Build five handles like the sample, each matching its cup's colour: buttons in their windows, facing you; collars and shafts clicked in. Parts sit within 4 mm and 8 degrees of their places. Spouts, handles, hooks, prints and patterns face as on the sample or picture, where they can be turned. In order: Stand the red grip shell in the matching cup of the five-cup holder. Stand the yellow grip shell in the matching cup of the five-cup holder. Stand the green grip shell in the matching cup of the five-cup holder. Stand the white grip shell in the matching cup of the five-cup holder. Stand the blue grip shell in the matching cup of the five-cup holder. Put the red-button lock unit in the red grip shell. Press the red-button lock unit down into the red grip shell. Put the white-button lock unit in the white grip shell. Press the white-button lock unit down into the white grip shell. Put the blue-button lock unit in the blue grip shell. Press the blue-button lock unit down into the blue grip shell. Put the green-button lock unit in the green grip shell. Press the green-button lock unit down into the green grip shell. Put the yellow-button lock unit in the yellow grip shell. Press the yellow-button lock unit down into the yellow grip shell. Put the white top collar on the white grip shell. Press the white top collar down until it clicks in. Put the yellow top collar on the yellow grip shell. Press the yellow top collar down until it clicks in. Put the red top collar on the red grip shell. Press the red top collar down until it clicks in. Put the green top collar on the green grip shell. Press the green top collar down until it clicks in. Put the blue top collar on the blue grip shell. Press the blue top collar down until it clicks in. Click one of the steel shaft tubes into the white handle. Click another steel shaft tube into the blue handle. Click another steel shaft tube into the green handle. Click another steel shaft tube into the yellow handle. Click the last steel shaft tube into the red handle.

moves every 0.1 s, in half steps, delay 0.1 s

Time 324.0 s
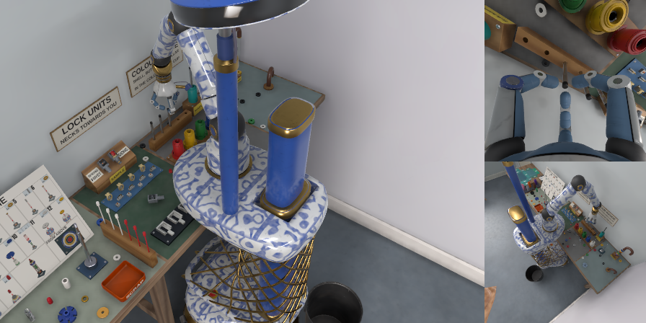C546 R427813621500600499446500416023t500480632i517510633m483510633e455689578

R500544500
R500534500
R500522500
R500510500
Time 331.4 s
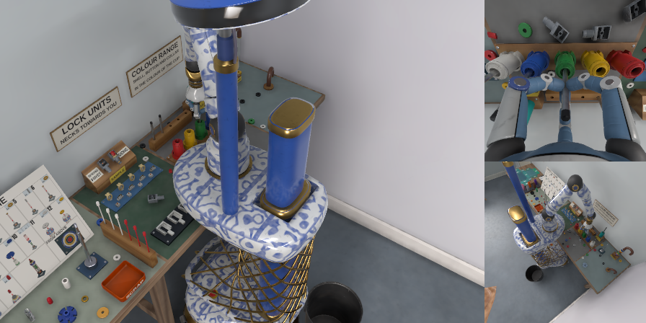C546 R458812616500600500409500459004t500490631i510505631m492504631e468680573

hold
R500494498
R500488498
hold
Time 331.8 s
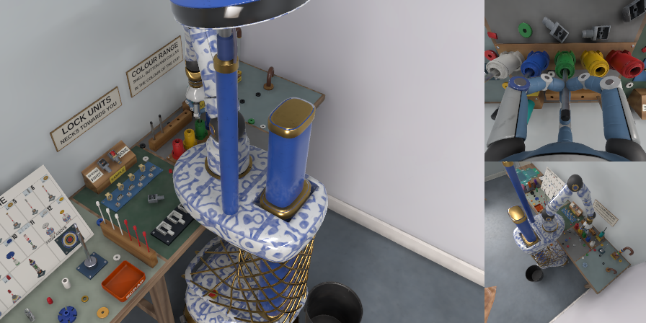C546 R458811615500600500409500459004t500490631i510505631m492504631e468680573

R502496500
hold
hold
hold
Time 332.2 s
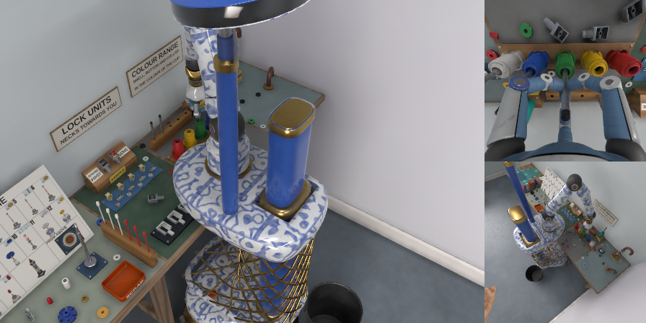C546 R458810615500600500409500459004t500490631i510505631m492504631e468679572

R500508500
R500514500
R500512500
hold
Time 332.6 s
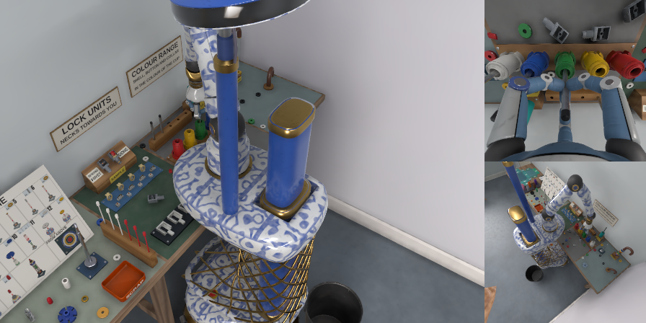C546 R458812615500600500409500459004t500490631i510505631m492504631e468680573

hold
R500500500t500507495i489494492m511494492
R500498500t500500499i499500500m501500500
Rt500499500i501500500m499500500
Rt500498500i502501500m498501500
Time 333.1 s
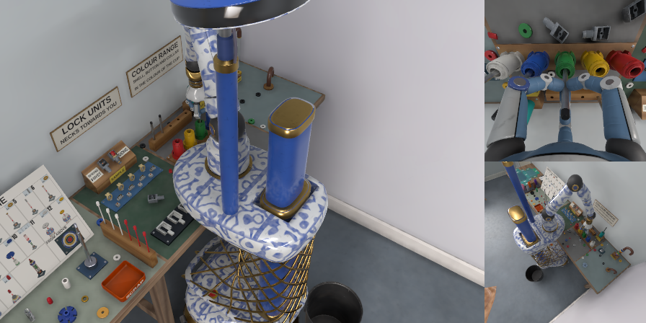C546 R458811615500600500409500459005t500489631i510505632m492505632e468680573

Rt500498500i502501500m498501500
R500500500t500497500i502501500m498501500
R500492500t500493501i506504501m493504501
R500480500
R500456500t500496501
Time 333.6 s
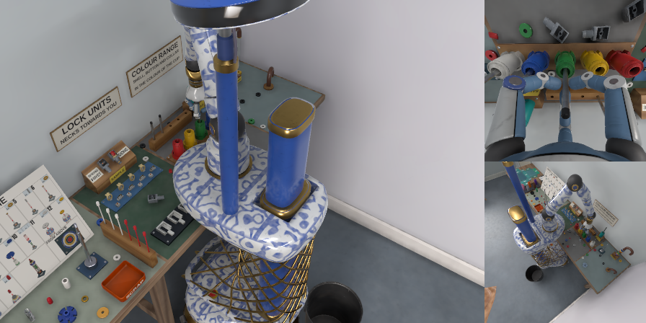C546 R458809615500600500409500459019t500482632i516509632m486508632e468679572

R494434501500498498500
R473438515500490498500m499501500
R447458529498480500500
R422486535498470500500
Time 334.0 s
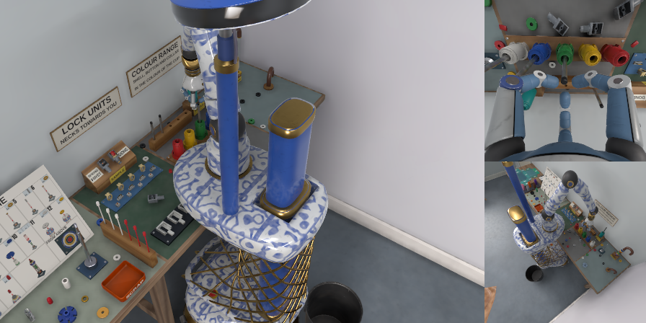C546 R454798617500600500411500454023t500480632i517510633m483509633e470675566

R406508529500462500500
R401520505500458500500
R405522480500460502500
R418520460502464501500
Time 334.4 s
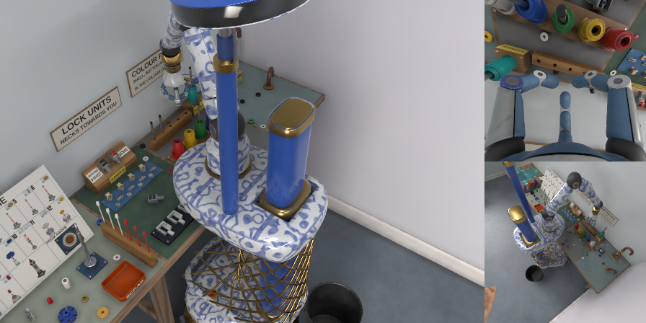C546 R432800620501600499430500428023t500480632i517510633m483510633e460681571

R434520450502470501500
R452520456500478500500
R470516468498484500500
R484510483
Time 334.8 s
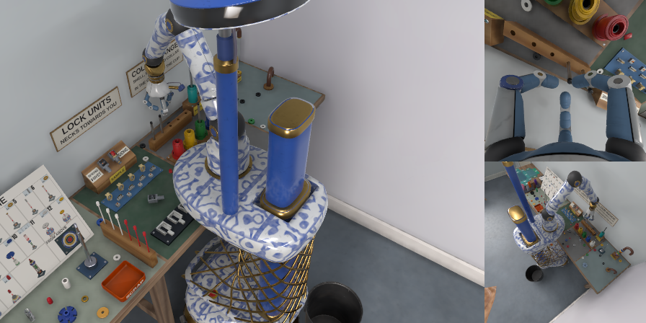C546 R421804612501600500443501418023t500480632i517510633m483510633e456682569

R494506493500498502500
R500504498
hold
hold
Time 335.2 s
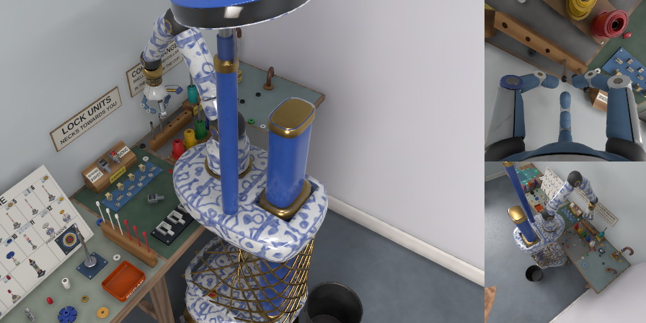C546 R419805610500600500445500416023t500480632i517510633m483510633e455682569

hold
hold
R500514502
R500530502
R499542502500498500500
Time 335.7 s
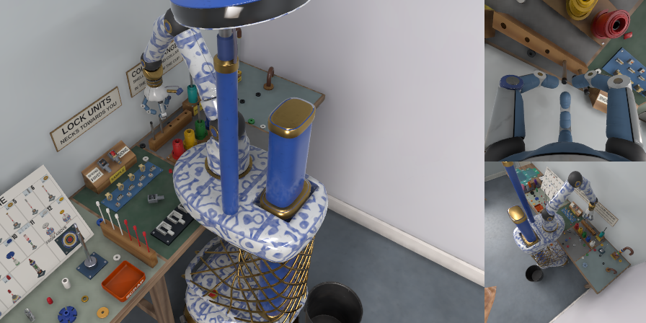C546 R420808611500600500445500416023t500480632i517510633m483510633e454683570

R500548502
R500550502e475528516
R500546500e475526514
R500532498e484518512
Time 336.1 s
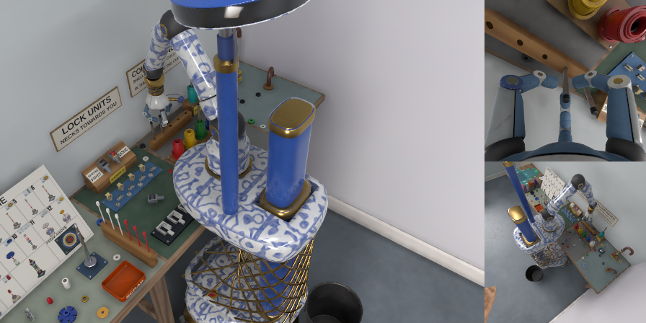C546 R419819611500600500446500416023t500480632i517510633m483510633e449690575

R500520500e492512508
R500510500e497506505
hold
hold
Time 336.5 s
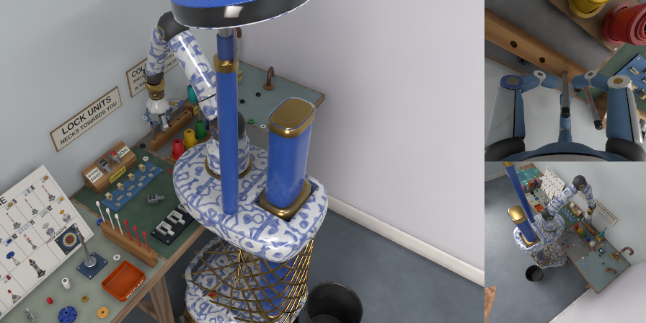C546 R419822611500600500446500416023t500480632i517510633m483510633e448692576

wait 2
Rt500505500i496498500m504497500
hold
Rt500504500i496498500m504498500
Rt500504500i496497500m505498500
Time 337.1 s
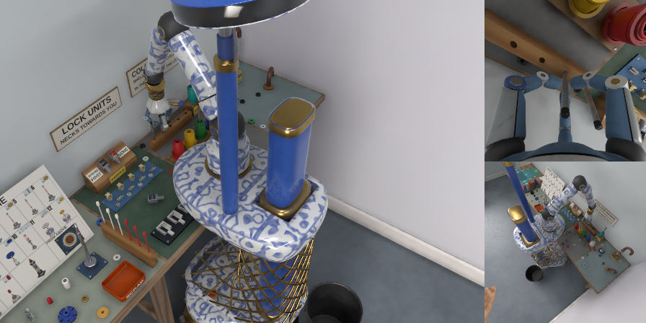C546 R419822611500600500446500416016t500485632i514508633m486507633e448692576

Ri496497500m505498500
Rt500504500i496497500m504497500
Rt500504501i495498500m504497500
Rt500499500i499500499m501499499
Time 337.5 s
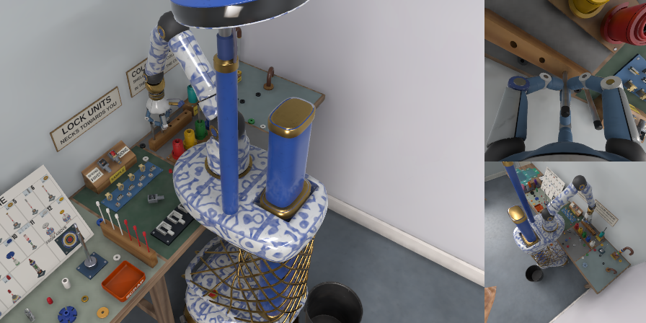C546 R419822611500600500446500416006t500489633i510506633m491505633e448691576

Rt500502497i495497495m506497495
Rt500506494i490494491m510494491
Rt500509494i488493490m512493490
Rt500508495i489494492m511494492
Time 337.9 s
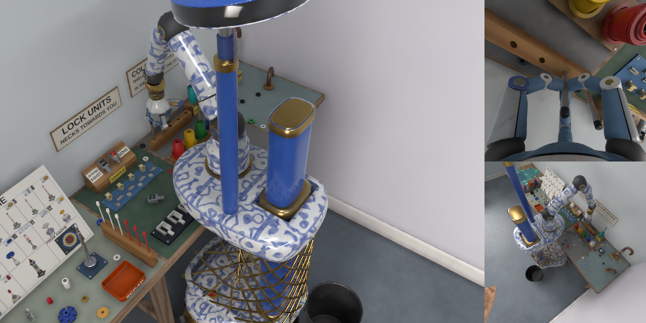C546 R419822611500600500446500416004t500489631i509505631m492504632e448692576

R500498500
R500494500
R500482500
R500466500
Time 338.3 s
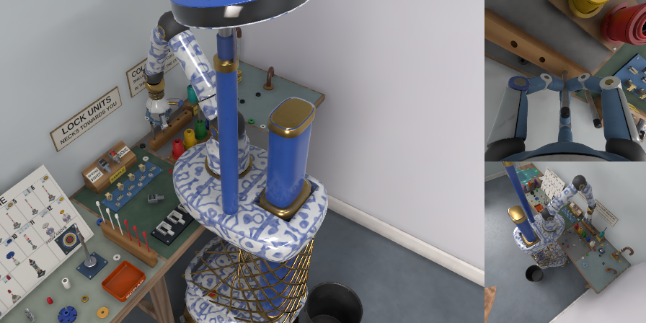C546 R419821611500600500446500416004t500489631i509505632m492505632e448691576

R506450499500504500500
R515438494500508500500
R532438488500518500500
R555450481500532498500
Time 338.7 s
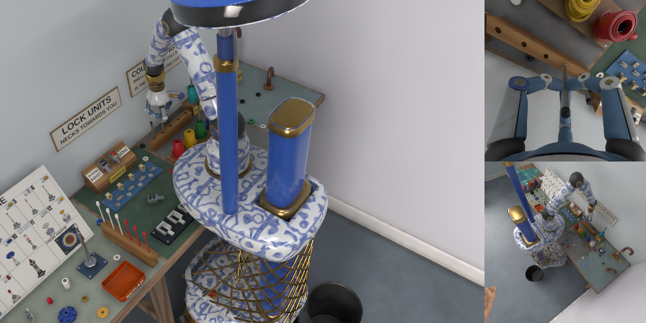C546 R422810610499600500442500419004t500489631i509505632m492505632e452685571

R569460477500540498500
R572466476498542500500
R570470475498540500500
R567476478500538498500
